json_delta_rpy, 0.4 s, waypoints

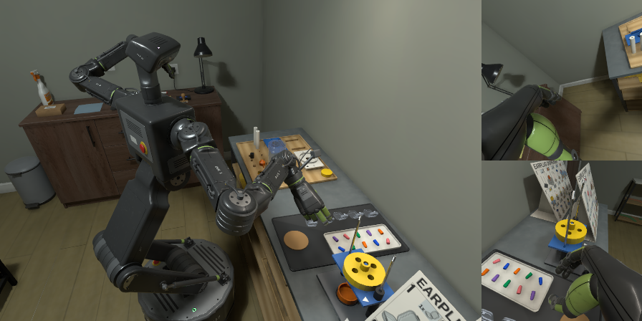R 266 -573 159, 45 -22 -87, -48 -88 -3, 36, tips 15 22 124, 24 72 126, 7 72 126, -10 40 66, -22 39 59. L 312 483 385, 0 0 -100, -100 0 0, 96, tips 15 12 123, 21 -106 124, 4 -106 125, -13 -107 122, -28 -104 102. Base. Camera -375 -891 815, 56 62 -55, 73 -68 -3

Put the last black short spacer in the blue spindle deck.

{"right": {"position": {"x": 81.7, "y": 111.6, "z": -54.2}, "rotation": {"roll": -0.8, "pitch": 2.3, "yaw": 21.5}, "thumb": {"thumb_x": 0.2, "thumb_y": -0.1, "thumb_z": 0.0}, "index": {"index_x": 0.0, "index_y": 0.1, "index_z": 0.0}, "middle": {"middle_x": 0.0, "middle_y": 0.1, "middle_z": 0.0}, "ring": {"ring_x": 0.0, "ring_y": -0.1, "ring_z": -0.1}, "little": {"little_x": 0.2, "little_y": 0.1, "little_z": -0.6}}, "left": {"position": {"x": 0.4, "y": 0.1, "z": -0.1}}}
